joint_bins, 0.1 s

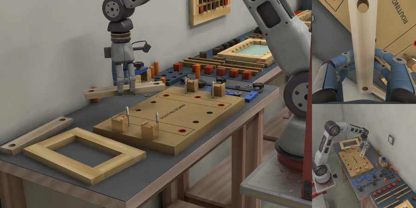R joints -10 26 96 0 58 -129, 862 93 66, 1 0 -100, -75 67 0, 40, tips 18 -27 146, 18 29 146, -18 29 146, -18 -27 146. Torso joints 324. Base. Camera -60 1215 531, 55 -77 -34, -82 -57 -5

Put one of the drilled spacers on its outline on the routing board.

123 118 143 127 122 160 51 128 128 128 128 128 128 128 128 128 128 128 128 128 128 128 128
